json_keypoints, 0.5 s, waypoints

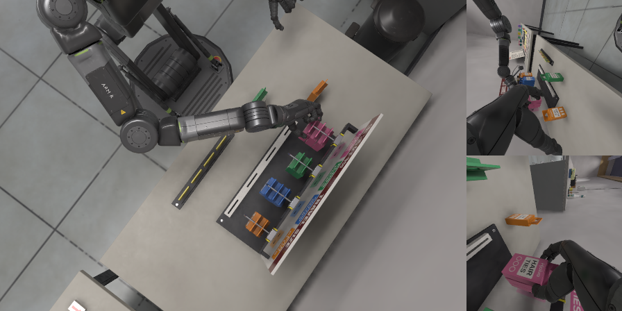R 617 -8 182, 76 2 -65, -2 100 0, 51, tips 16 13 124, 24 79 125, 6 79 125, -10 42 56, -22 42 51. L 359 243 201, 66 0 -75, 0 100 0, 96, tips 15 12 123, 24 -106 124, 7 -107 125, -10 -40 65, -21 -39 59. Base. Camera 572 -341 1302, -8 11 -99, 80 60 0
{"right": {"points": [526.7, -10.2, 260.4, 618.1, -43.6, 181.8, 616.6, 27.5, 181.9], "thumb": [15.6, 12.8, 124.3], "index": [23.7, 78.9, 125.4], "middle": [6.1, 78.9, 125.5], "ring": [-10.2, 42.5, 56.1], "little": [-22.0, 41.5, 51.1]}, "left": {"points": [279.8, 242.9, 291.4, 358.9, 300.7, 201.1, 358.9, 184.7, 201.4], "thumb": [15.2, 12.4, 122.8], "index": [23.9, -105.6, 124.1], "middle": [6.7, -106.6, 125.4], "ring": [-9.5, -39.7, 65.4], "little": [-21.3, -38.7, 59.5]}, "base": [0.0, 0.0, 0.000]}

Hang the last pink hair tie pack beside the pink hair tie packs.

{"right": {"points": [526.7, -10.2, 260.5, 618.2, -46.8, 181.8, 616.5, 30.8, 182.0], "thumb": [15.6, 8.9, 124.3], "index": [23.7, 82.5, 125.3], "middle": [6.3, 82.5, 125.6], "ring": [-10.3, 41.1, 56.1], "little": [-21.8, 41.3, 52.4]}, "left": {"points": [279.8, 242.8, 291.3, 359.0, 300.7, 201.1, 359.0, 184.7, 201.3], "thumb": [15.5, 11.8, 122.7], "index": [24.0, -105.6, 124.1], "middle": [6.6, -106.5, 124.6], "ring": [-9.5, -39.7, 65.5], "little": [-21.1, -38.8, 59.5]}, "base": [0.1, -0.1, 0.000]}
